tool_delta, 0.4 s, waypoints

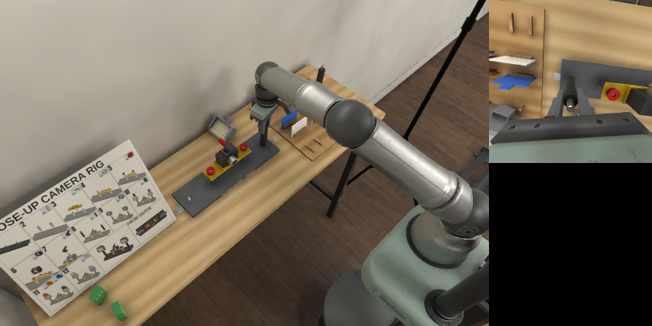R 73 950 822, 0 100 0, -58 0 -82, 24. Base. Camera 1060, 1 82 58, 100 -1 0

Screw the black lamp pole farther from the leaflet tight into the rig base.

R501500501501501500513 B500500500
